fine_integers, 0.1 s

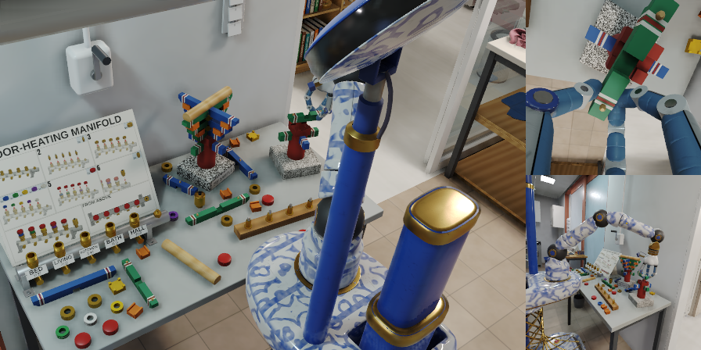R 498 -358 947, 8 17 -98, 94 -35 1, 11, tips 0 -21 147, 5 8 143, -6 8 143. Base. Camera -528 791 1964, 56 -52 -64, -62 -78 9
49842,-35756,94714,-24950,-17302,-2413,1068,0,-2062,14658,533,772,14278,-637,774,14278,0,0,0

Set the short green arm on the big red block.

51652,-35579,93365,-24622,-17863,-2481,0,0,-157,13754,-576,-607,13279,460,-506,13380,3,2,1
